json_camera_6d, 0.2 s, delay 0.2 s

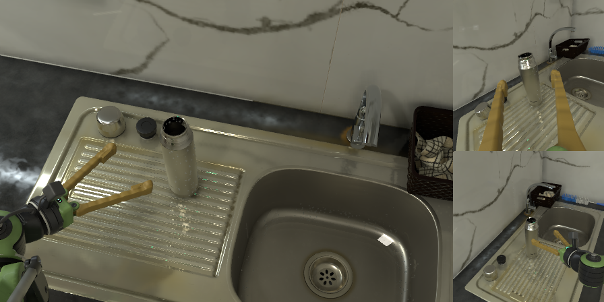R -181 32 1050, 72 -44 54, 68 61 -41, 96. Camera 1103, -2 -54 -84
{"arm": {"position": [-0.181, 0.032, 1.050], "rotation": [0.148, -0.662, -0.735, 0.681, 0.607, -0.410], "gripper": 0.096}}

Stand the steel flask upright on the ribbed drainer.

{"arm": {"position": [-0.189, 0.033, 1.039], "rotation": [0.165, -0.671, -0.723, 0.681, 0.608, -0.408], "gripper": 0.096}}
